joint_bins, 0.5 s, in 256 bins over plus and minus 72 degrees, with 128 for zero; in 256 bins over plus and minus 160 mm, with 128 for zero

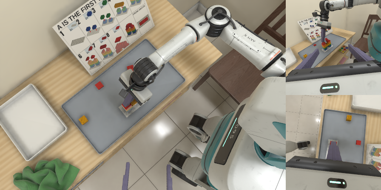R joints 85 18 -86 89 -95 70 1, 503 50 131, 13 36 -92, 94 -35 0, 0. L joints -18 33 48 141 111 -90 144, 303 221 243, 41 -82 -41, -89 -46 2, 128. Torso joints 338. Camera 357 168 1029, 11 -20 -97, -86 -50 0

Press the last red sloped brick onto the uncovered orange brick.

126 126 126 125 126 127 127 0 128 128 127 127 128 128 128 255 128
